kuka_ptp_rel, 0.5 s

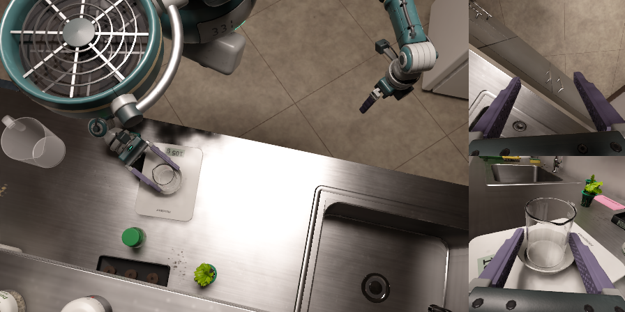R joints -23 -2 46 75 -77 69 -118, 246 -284 53, 91 33 -26, 34 -94 0, 68. L joints 64 48 -64 76 72 -91 23, 397 295 175, 0 0 -100, 0 100 0, 80. Torso joints 764. Camera 524 -223 1123, -21 12 -97, 54 84 -1

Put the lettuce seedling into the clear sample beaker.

R: PTP_REL {A1 -10.79, A2 -3.96, A3 2.94, A4 17.28, A5 0.99, A6 -1.17, A7 9.08}
R: GRIP(77.7)
